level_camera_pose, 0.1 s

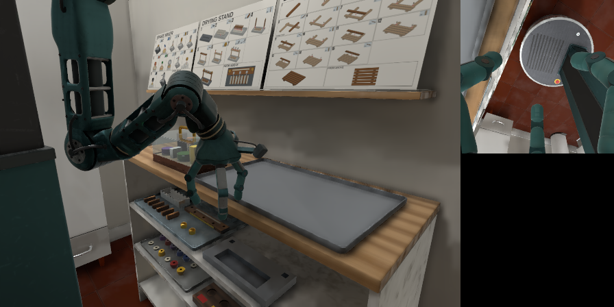R -28 244 519, 0 100 0, -77 0 -64, 90, tips 0 -54 152, 45 26 152, -46 27 152. Camera 287, 0 25 97, 100 1 0
R493561380500600500423500436090t500500500i500500500m500500500

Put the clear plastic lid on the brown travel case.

R491553378500600500423500436090t500501500m500500501
